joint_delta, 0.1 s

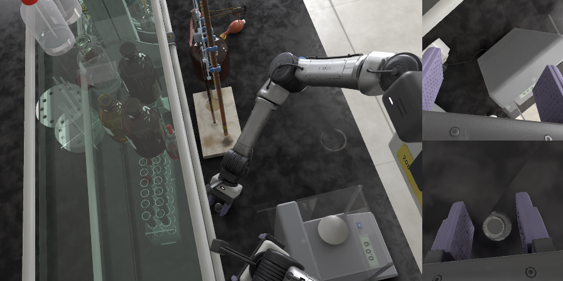R joints 44 44 -81 84 -123 18 1, 557 -204 31, 52 50 -69, 70 -72 0, 46. L joints 144 19 -146 111 150 -31 173, 496 83 456, 16 -37 -92, -75 -65 13, 94. Torso joints 508. Camera 526 268 1372, 0 -47 -88, -97 20 -11

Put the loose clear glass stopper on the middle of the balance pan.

R499500501501498501501464
